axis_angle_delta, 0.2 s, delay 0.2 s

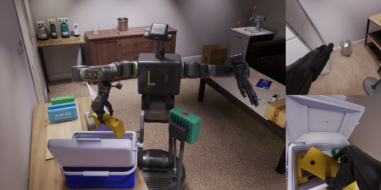R 495 -266 1116, -16 25 -96, 77 -57 -27, 29, tips 15 17 124, 15 77 125, 6 45 62, -10 43 56, -22 42 51. L 340 424 1161, 16 -26 -95, -83 -56 1, 29, tips 55 -104 74, 26 -143 97, 4 -153 102, -17 -145 98, -40 -123 85. Base. Camera 1492 -26 1817, -87 -5 -49, -6 100 0

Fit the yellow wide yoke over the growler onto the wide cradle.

right position: 1.8 6.1 -1.6; rotation: -0.04 0.00 -1.00 28.1; gripper: 1.4; thumb: 0.1 1.4 -0.2; index: 0.1 -1.4 -0.2; middle: 0.0 0.0 0.0; ring: 0.0 0.0 0.0; little: 0.0 0.0 0.0
left position: 0.1 0.0 0.0; gripper: 3.0; thumb: 0.0 0.0 0.0; index: 0.0 0.0 0.0; middle: 0.0 -0.1 -0.1; ring: 0.0 0.0 0.0; little: 0.0 0.0 0.1
base: 0.0 0.0 0.0
